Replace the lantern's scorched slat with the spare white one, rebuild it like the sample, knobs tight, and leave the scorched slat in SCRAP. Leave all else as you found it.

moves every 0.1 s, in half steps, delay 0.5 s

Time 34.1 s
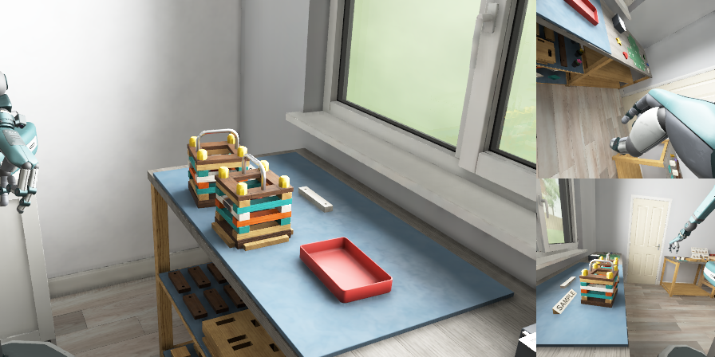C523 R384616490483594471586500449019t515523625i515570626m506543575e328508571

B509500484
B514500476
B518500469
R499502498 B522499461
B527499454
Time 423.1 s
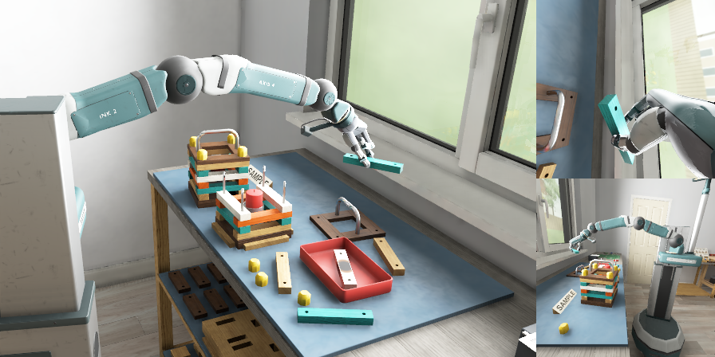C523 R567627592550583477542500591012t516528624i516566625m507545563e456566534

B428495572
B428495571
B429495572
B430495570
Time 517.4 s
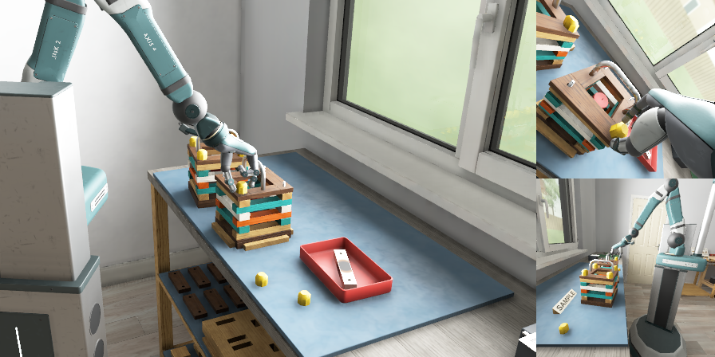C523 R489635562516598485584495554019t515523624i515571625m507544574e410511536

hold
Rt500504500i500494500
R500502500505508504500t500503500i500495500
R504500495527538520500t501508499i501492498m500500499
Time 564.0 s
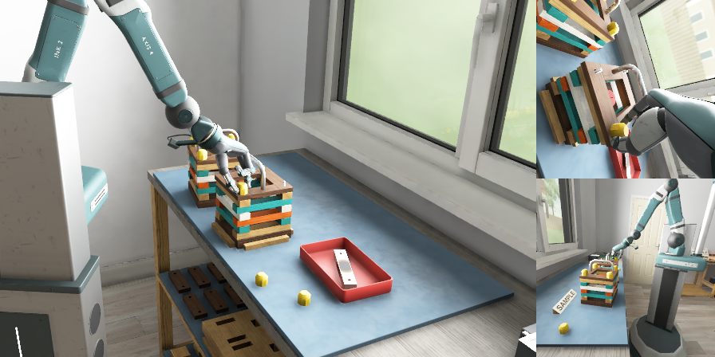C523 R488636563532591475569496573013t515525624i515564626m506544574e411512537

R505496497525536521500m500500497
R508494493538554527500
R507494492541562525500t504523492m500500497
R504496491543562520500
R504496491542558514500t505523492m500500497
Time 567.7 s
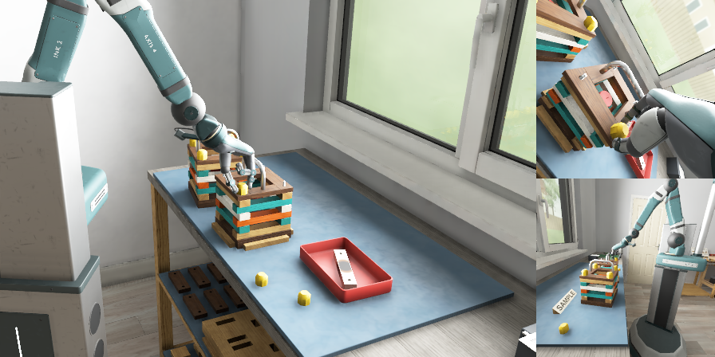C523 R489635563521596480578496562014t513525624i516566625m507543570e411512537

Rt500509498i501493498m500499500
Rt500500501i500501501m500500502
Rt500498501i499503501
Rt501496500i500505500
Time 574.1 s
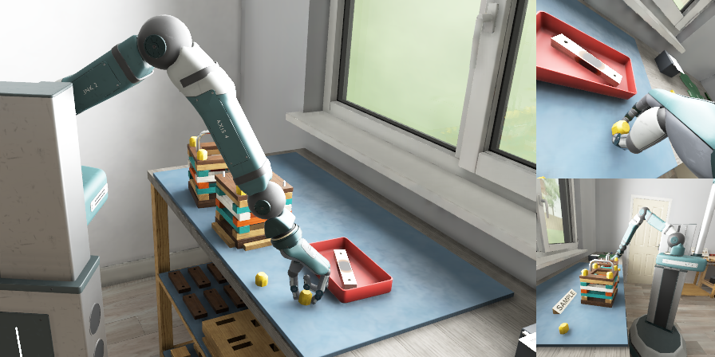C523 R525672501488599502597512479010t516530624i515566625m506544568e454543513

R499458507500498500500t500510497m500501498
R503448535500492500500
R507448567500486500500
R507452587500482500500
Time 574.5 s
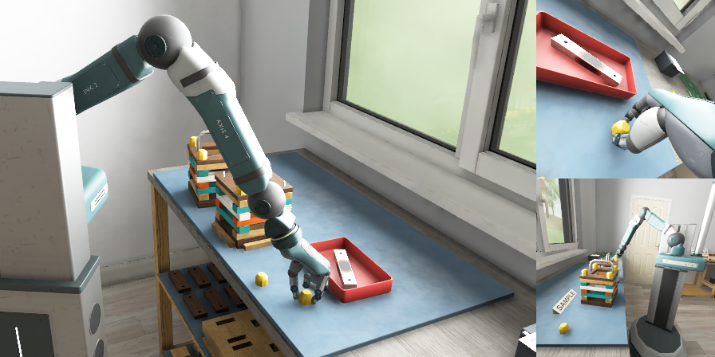C523 R525672501488599502597512479010t516530624i515566625m506544565e454543513

R505452596500482500500
R499454598501482502500
R496456600501480502500
R494454601500480500500
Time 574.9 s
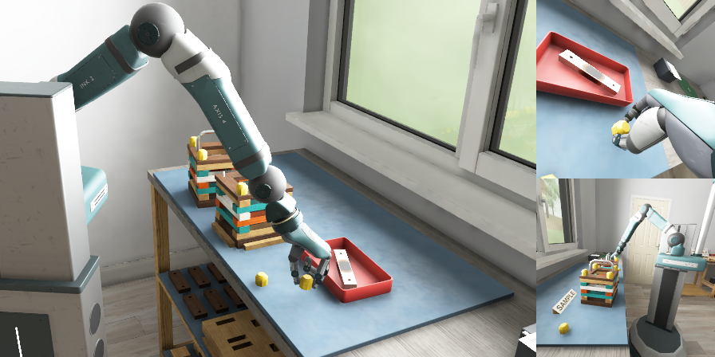C523 R526663506488599502598512483010t515530624i515566625m506545563e451538516

R491454601500480500500
R486454599500480500500
R483454598500480500500
R479454598501482502500
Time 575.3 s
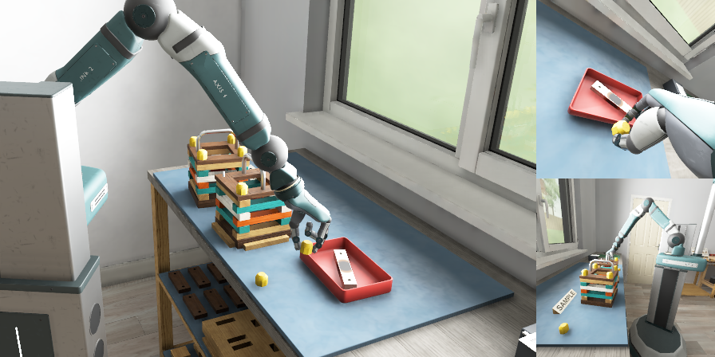C523 R526653526488599500599512496010t515530624i515566625m506545562e446532525

R475454596501482502500
R471454593500482500500
R470458587500482500500
R475468571500486500500
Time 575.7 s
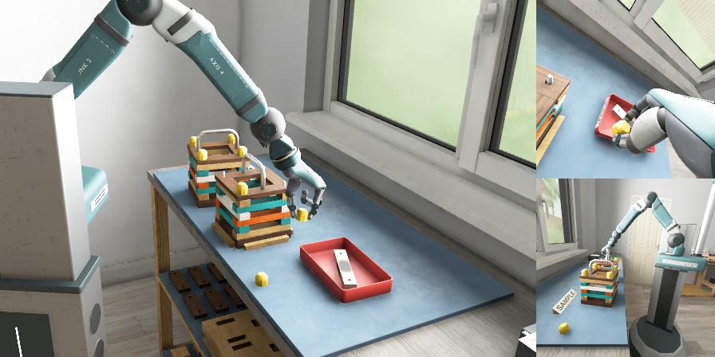C523 R524643547488599498599512512010t515530624i515566625m506545562e440527533

R482476551500490500500
R490488528
hold
R499500503500500500500
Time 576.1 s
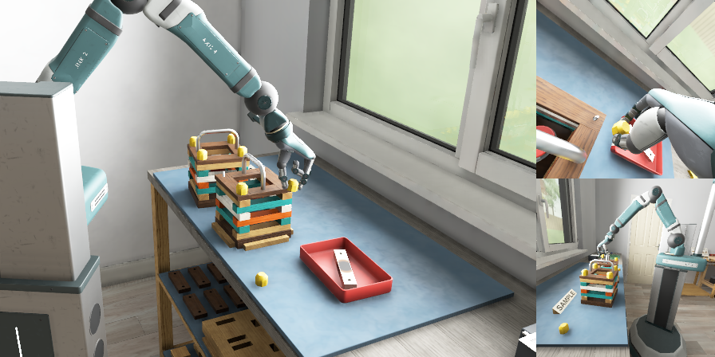C523 R518633566488599496596512526010t515530624i515566625m506545562e432522539

hold
R498502501t502512497i502488497
R498512501t502514496i502485496
R498522501t502515496
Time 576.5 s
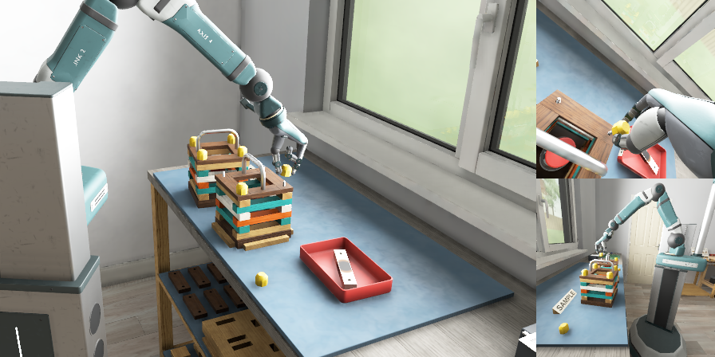C523 R515629575489599496594512532010t515530624i515566625m506545562e428520542

R498524501
R497518499
R499510498
hold
hold
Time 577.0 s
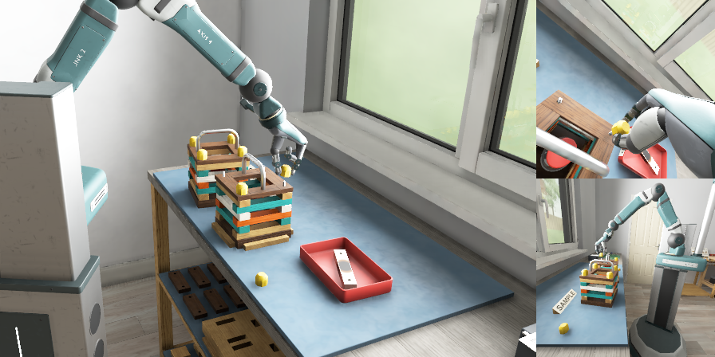C523 R515630575489599496594512532010t515530624i516565625m506545562e429520542

hold
R500500500
R500504500
R500508500
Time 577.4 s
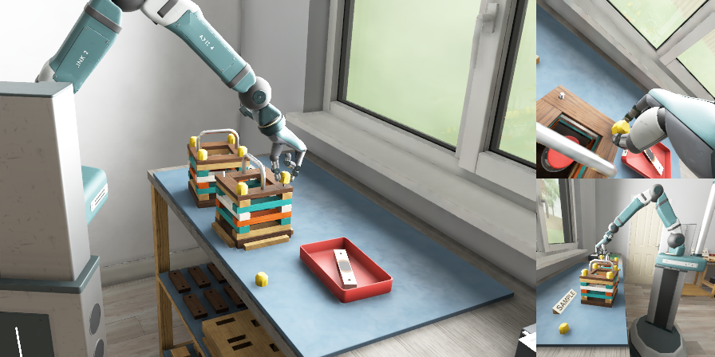C523 R515634575488599496594512532009t515531624i515565625m506545562e430521543

R500508500
R500506500
hold
hold
R503500496518532504500t501517494i503482494
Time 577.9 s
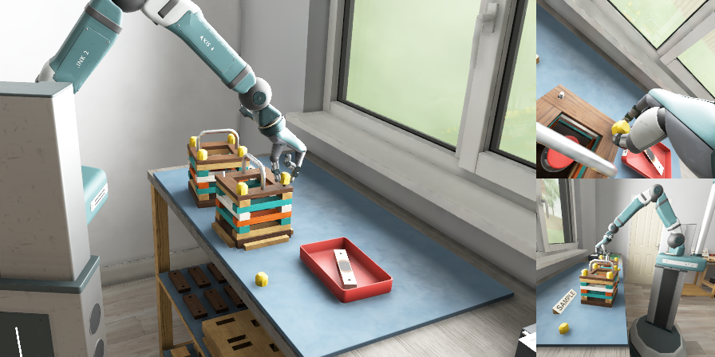C523 R515634575488599496594512532009t515531624i515565625m506545562e431522543

R503500494535564506500t501514496i502486496
R501500490545576503500t501505499i501495499
R500500491540564498500t501499500i500502500
R501500502502504499500t501498500i500504500
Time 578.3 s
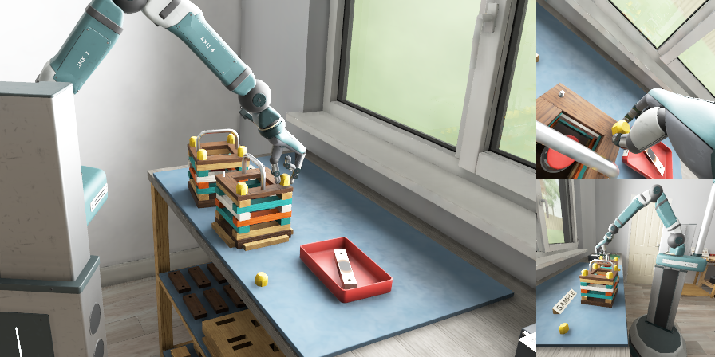C523 R515635575489599496594512532010t515530624i515565625m506545562e431522543

R503498510462438501500t501497500i500505500
R502500512444406494500
R498500513444398485500t500502500i500496500m500499512
R491500512447398474500i500498500
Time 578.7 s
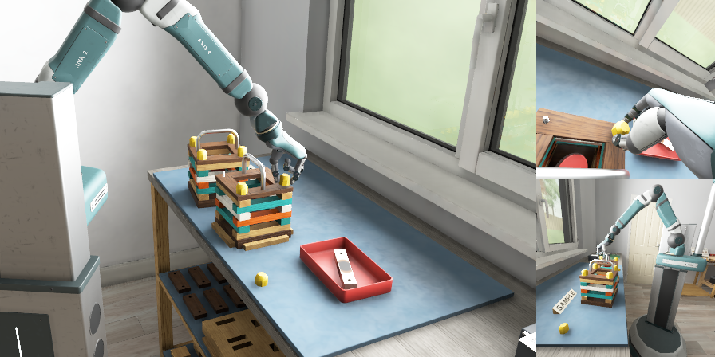C523 R515635575489597521599511498011t515529624i515565625m506545562e430521542

R490500510457412471500t500510498i501493499m500500508
R497498504492482493500t501518495i502486496m500501499
R507496496528558521500t502522493i503481494m500500497
R510498490548594529500m500500497
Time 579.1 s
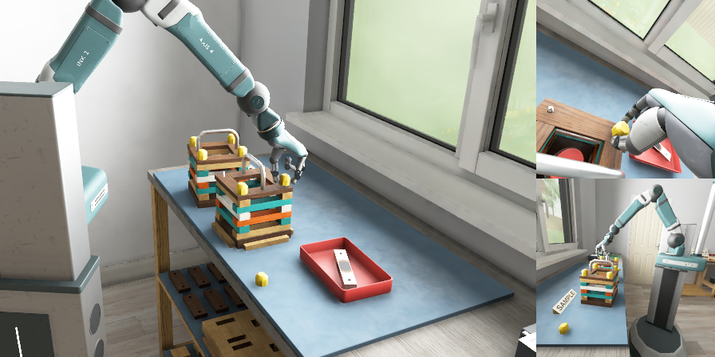C523 R515635575488599502596511524016t515526625i515569625m506545562e431522543

R507500487554602520500t502516496i502487496
R500500488558602509500t501506499i500496499m500500501
R498502488554588502500t500499500i499502500
R501500497512518500500t500497500i499504500
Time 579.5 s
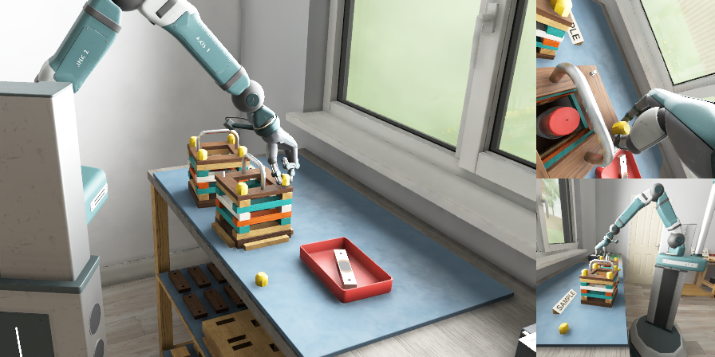C523 R515635575508596474575511565010t515529624i516566625m506544572e430521544

R504498507463442500500
R502498512444406494500
R498498513444400485500t500504500i499496501m500500503
R491498509447398474500t501504499i499500500
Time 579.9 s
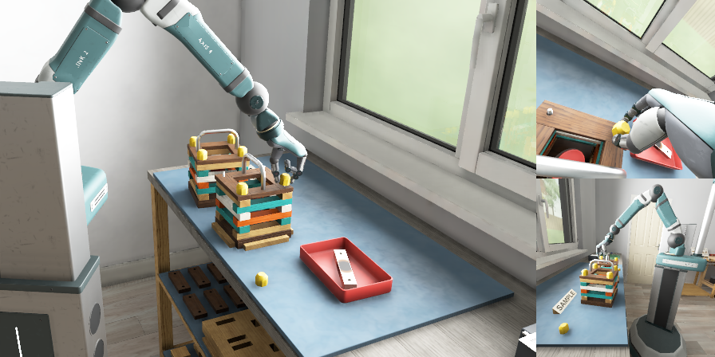C523 R515635575489598517599511504010t515529624i517565625m506544570e430521542

R489500508457412471500t501511498i500493499m500500501
R497502504492482493500t502517495i502486495m500500497
R507500496528558521500t502521493i503480493
R509500491548594529500m500500497
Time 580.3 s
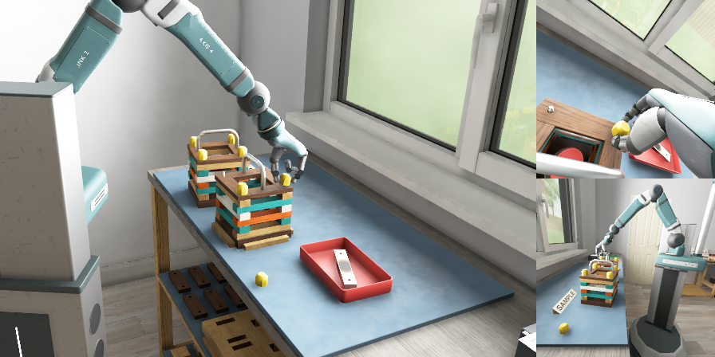C523 R515635575488599501596511524015t514526625i516568625m506544571e431522543

R505500488554602520500t502515495i502486496
R500500488558602509500t501505499i501496499m500500501
R498502488554586502500t501499500i500502500
R501500497511518499500t501497500i500504500
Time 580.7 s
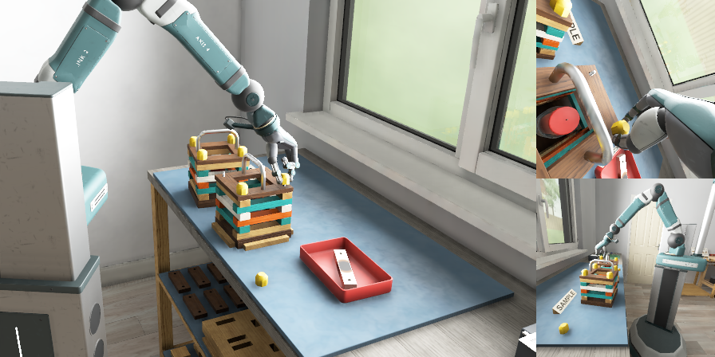C523 R515635575508596474575511565009t515530624i515566625m506543572e430521544

R504498507465444499500
R502498512444406494500
R496498514444398485500t501502501i500496501m500500503
R492500511447398474500t501500500i500491501
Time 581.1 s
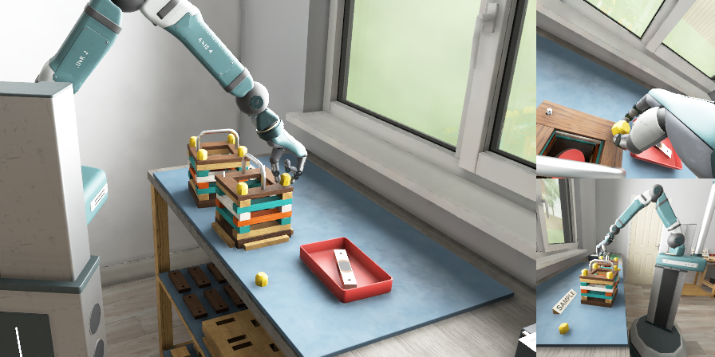C523 R515635575488598517599511504009t514530624i515565625m506543570e430521542

R491500509457414471500t500501500i500495501
R497500504493482495500t501510498i501495498m500501500
R504500495528558521500t501518495i502489495m500500497
R508500489548594529500t502523493i503483493
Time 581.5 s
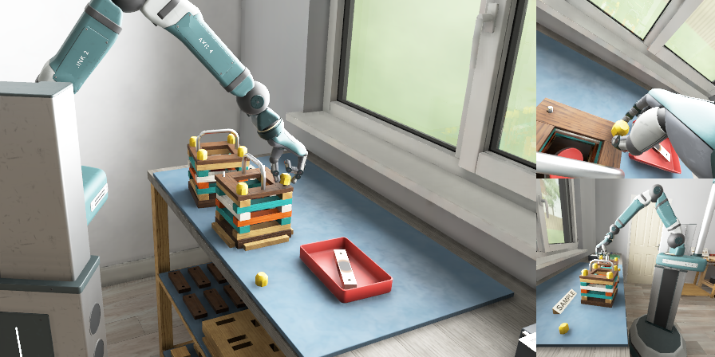C523 R515635575488599501596511524014t515527624i515569625m506543571e431522543

R505500488554602520500t502515495i502487496
R500500488558602509500t501505499i501496500m500500501
R500502488554586502500t501498500i500502501m500500502
R501500497511518499500t501496500i500504500
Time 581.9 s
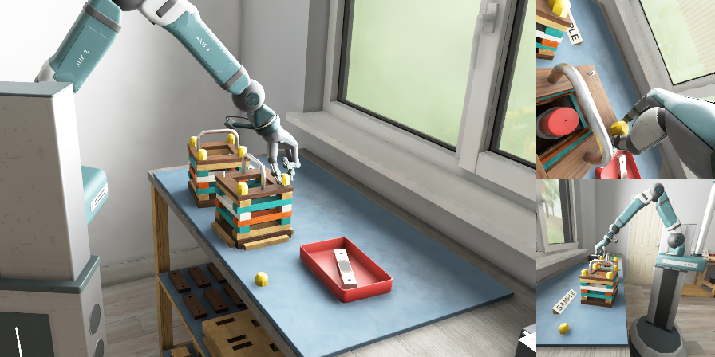C523 R515635576508596475575511565012t515528624i515565626m506543574e430521544

R504498507465444499500t501496500
R502498512444406494500i499503500
R496498514444398485500t500505500i499495500m500500501
R492498511447398474500t501505500i500490500
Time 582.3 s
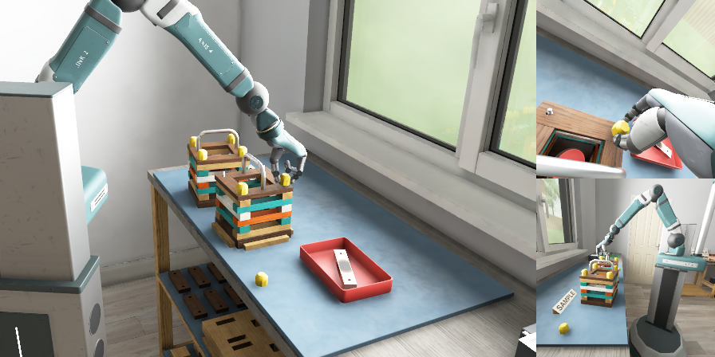C523 R515635575488598517599511504010t514530624i516566625m507543571e430521542

R491500509457414471500t500504499i500498499
R497502504492482493500t501509498i501494498m500500498
R505500497528556521500t501517495i503487495m500500497
R509500491548594529500t502520494i503483494m500500497
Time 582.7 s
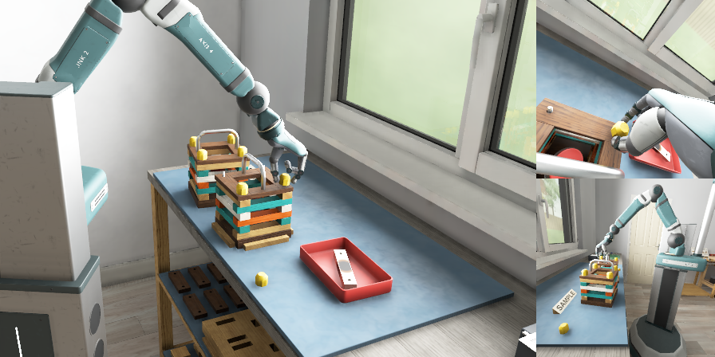C523 R515635575488599502596511524016t515525624i516569625m507543573e431522543

R505500488554602520500t502512497i501490497
R500500488558602509500t502504499i499498500m500500501
R498502488554588502500t502498500i499503501m500500502
R501500497512518500500t503497500i500504500
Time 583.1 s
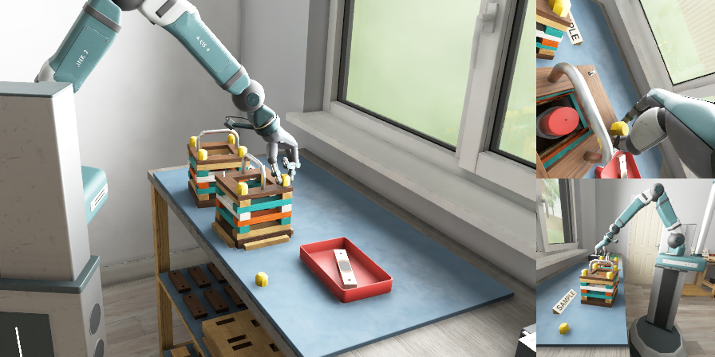C523 R515635575508596475575511565013t515527624i515567625m507543573e430521544

R504498507466444500500t502498500i500503500
R502498512444408494500t501499500
R498498513444398485500
R492500511447398474500
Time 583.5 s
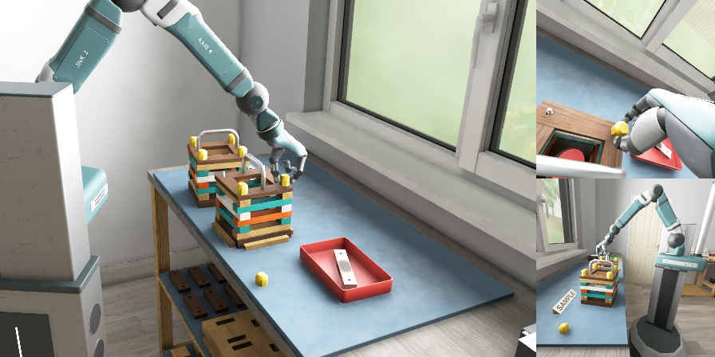C523 R515635575489598517599511504011t512528624i516565624m507543571e430521542

R490502510453406469500
R492502507471442477500
R496500502t501499500
hold
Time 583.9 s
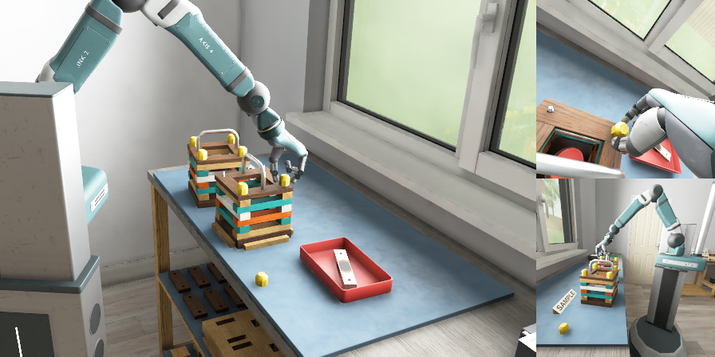C523 R515635575488599502596511524016t514525624i515568625m507543573e431522543

R500500500500500500500i500501500m500500501
hold
hold
R499500503t500505500i500496500m499500501
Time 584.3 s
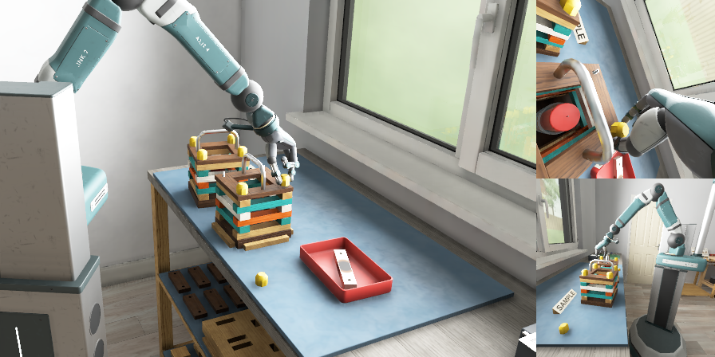C523 R515635576516594470567512574016t514525624i515568625m507543573e429521545

R501500502505508504500t500501500i500498500
R506500499521540518500t501508499i501494499m500500499
R511498494539576529500t501514497i501488497m500500497
R509498491549596528500t502520494i502483495
R505500488554602520500t502515496i502489497
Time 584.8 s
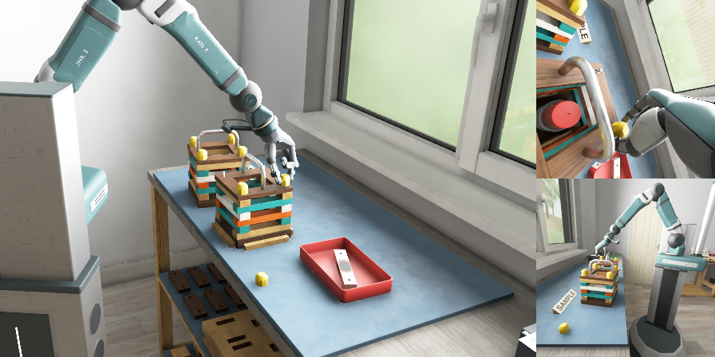C523 R515635576517594470566512574017t515524624i515569625m507543574e429521545

R501500486558602509500t501504499i500498499m500500501
R499500487554586502500t502498500i500503500m500500502
R500500496510518501500t502498500
R503498505463444500500i500501500
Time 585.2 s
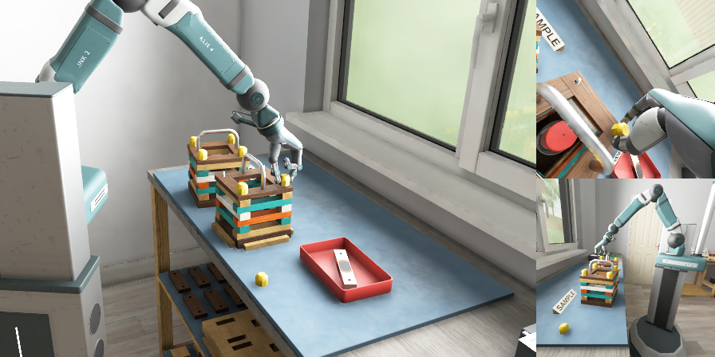C523 R515635576495599486588511546012t514527624i516564624m506543572e431522544

R502498512444406494500
R496498514444398485500i499498501m500500501
R492498511447398474500t500503500i499500501
R491500509457414471500t501511498i501493499m500500499
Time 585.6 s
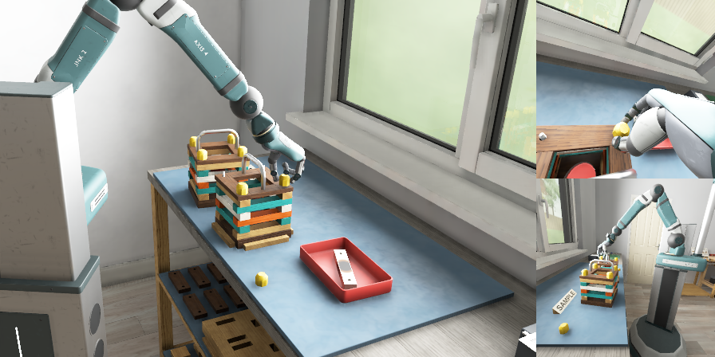C523 R515635575492595529599511489014t514526624i516566624m506543573e430521542

R496502502492482493500t501518495i502486495m500500497
R507500496529558520500t501520494i502484494
R511500492548594529500t501520494i502483494m500500497
R507500487553602521500t502515496i502488496
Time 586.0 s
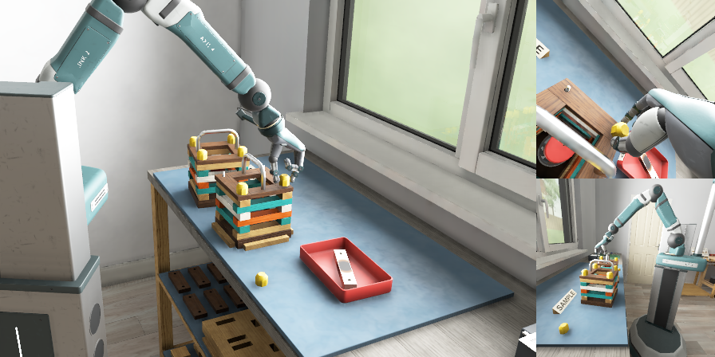C523 R515635576496599484586511549015t515525624i516567625m506543573e431522544

R501502486558602509500t501506499i501496499m500500501
R499502487554588502500t500499500i500502501
R500500496512518500500i500502500
R504498507463442500500
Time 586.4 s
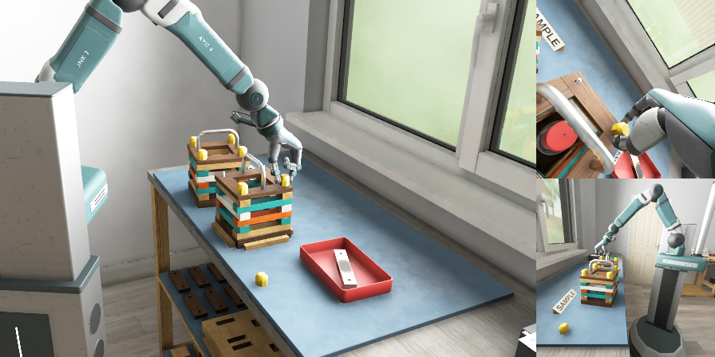C523 R515635576495599486588511546011t515528624i516564624m506543571e430522544

R502498512444406494500
R498498513444398485500t501500500i499498501m500500503
R492498511449398473500t501504500i499501501
R491500509457414471500t501512498i500493499m500501500
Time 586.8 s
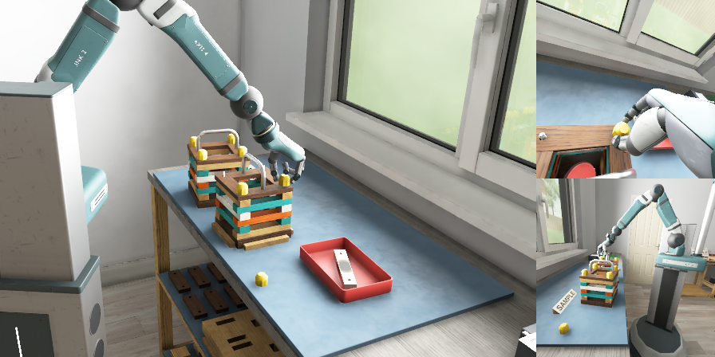C523 R515635575492595529599512488013t514527624i516566625m506543571e430521542

R496502502492482493500t501519495i502485495m500500497
R507500496528558521500t501520494i502483494
R511500492548594529500t502521494i503482494m500500497
R508500489554602520500t501516496i502487496m500500498
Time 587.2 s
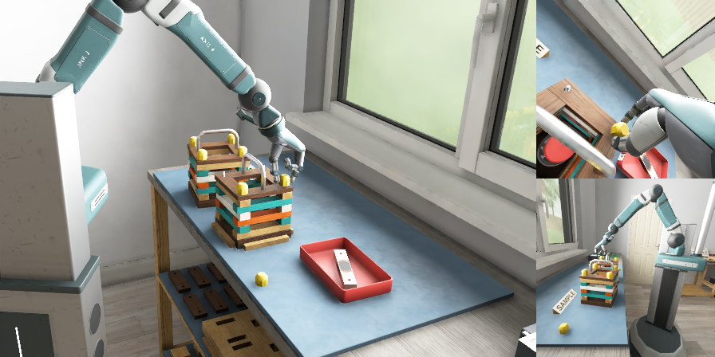C523 R515635576496599484586511549015t515525624i516566625m506543573e431522544

R501502486558602509500t501506499i501496500m500500501
R499502487554588502500t501499500i500502501
R500500496512518500500t501498500i499503500
R503498505464444501500
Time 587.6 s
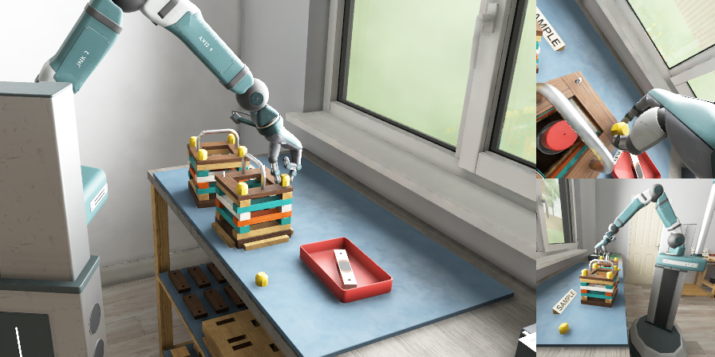C523 R515635576494599486588512547011t515528624i515564624m506543571e430522544

R502498512444406494500
R498498513444398485500t500501500i500497501m500500503
R492500511447398474500i500494501
R491502509457412471500t500509498i500495499m500500501
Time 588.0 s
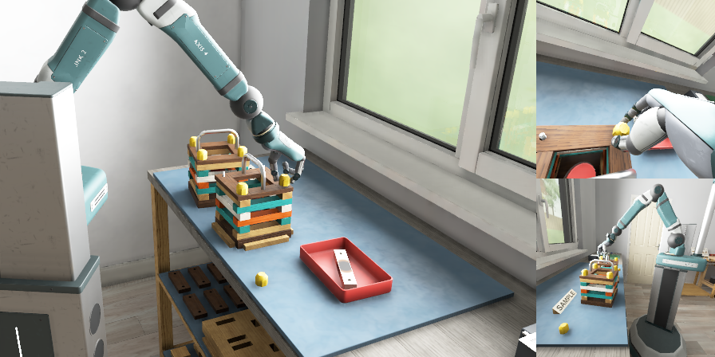C523 R515635575493595529599511489013t515526624i516566625m506543571e430521542

R496502502492484493500t501517496i502488496m500500497
R504500495529558520500t501523493i503483493
R509500491548594529500t502517495i503486495m500500497
R508500489553602521500t502510498i501492498m500500498
